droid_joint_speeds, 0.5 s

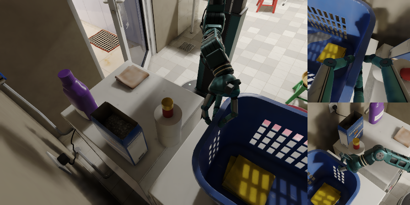R joints -25 50 59 38 -52 98, 723 349 248, 65 21 -73, 0 -96 -27, 11, tips 0 -21 152, 17 10 152, -1 1 149. Torso joints 749. Camera 1070 430 782, -43 -44 -79, -63 77 -9

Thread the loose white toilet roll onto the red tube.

[0.18, -0.15, 0.31, 0.09, -0.23, -0.04, 1.00, 0.000, 0.000, 0.000, 0.000, -0.002, 0.000, 0.000, 0.000, 0.000, 0.000]
